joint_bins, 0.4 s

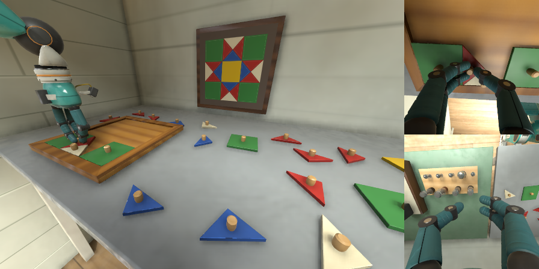R joints 99 116 -64 93 109 -105 -84, 375 -541 297, -1 0 -100, 0 100 0, 28, tips 0 -23 145, 12 22 147, -12 22 147. L joints 83 115 -92 114 -82 57 -73, 343 510 42, 0 1 -100, 2 -100 -1, 5, tips 0 11 146, 12 -10 147, -12 -10 147. Torso joints 421. Base. Camera 184 41 207, 82 40 -41, 44 -90 0

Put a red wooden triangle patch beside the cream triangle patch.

128 128 128 128 128 128 128 58 128 128 128 128 128 128 128 128 128 129 129 129 128 129 130 128 29 128 133 128 128 122 128 128 122 128 128 128 128 128
